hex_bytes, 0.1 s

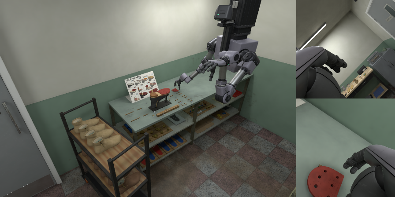R 349 1172 2097, 0 100 -1, -41 0 91, 89, tips 15 -6 125, 25 99 126, 5 99 126, -11 40 66, -27 37 59. L 344 499 1034, -52 75 -40, 72 64 26, 96, tips 15 12 123, 26 -105 124, 5 -106 125, -16 -106 122, -40 -102 103. Base. Camera 1232, -2 54 84, 100 3 0

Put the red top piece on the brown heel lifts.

82582B8577F37F78000BD800800800800800800800800800800800800800800800800800800800800800000800800800800800800800800800800800800800800800800800800
